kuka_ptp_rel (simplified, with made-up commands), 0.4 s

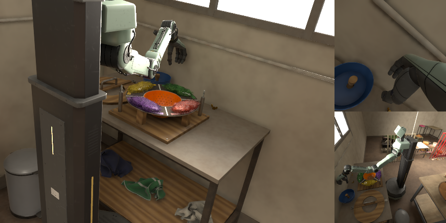R joints -18 60 63 -12 -86 16, 854 226 215, 2 -1 -100, 100 -2 2, 55, tips 19 19 148, 27 93 150, 5 93 150, -16 94 146. Torso joints 502. Base. Camera -693 -755 777, 76 48 -45, 58 -80 13

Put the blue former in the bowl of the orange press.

PTP_REL {A1 -5.89, A2 4.53, A3 -13.91, A4 -1.28, A5 7.43, A6 3.88}
GRIP(55.0)
